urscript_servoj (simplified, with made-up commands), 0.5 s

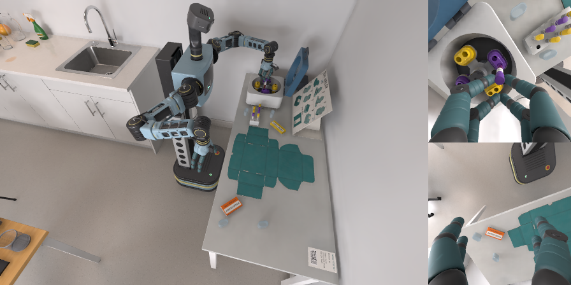R joints 99 128 -81 133 -83 106 115, 218 -471 272, 0 0 -100, 34 94 0, 112, tips 19 -66 131, 19 66 131, -19 66 131, -19 -66 131. L joints 55 71 -50 112 -97 100 -91, 430 334 206, 0 0 -100, -60 -80 0, 10, tips 19 13 130, 19 -13 130, -19 -4 130, -19 7 130. Torso joints 716. Base. Camera 403 -987 1094, -16 59 -79, 97 25 -1
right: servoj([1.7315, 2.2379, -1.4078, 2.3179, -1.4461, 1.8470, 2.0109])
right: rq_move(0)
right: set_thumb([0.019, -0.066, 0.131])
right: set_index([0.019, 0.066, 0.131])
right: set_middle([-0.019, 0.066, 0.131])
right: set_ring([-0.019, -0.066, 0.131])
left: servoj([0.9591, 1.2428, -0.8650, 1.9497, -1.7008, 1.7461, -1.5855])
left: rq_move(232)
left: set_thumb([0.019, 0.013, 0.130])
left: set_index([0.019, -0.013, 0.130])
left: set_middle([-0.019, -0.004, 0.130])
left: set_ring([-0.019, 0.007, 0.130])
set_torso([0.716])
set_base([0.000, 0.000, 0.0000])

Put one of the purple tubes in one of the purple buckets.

left: servoj([0.8882, 1.2413, -0.9093, 1.9512, -1.7753, 1.6520, -1.5743])
left: rq_move(255)
left: set_thumb([0.019, 0.004, 0.127])
left: set_index([0.019, 0.001, 0.124])
left: set_middle([-0.019, 0.010, 0.123])
left: set_ring([-0.019, -0.007, 0.124])
set_base([0.000, 0.000, -0.0001])
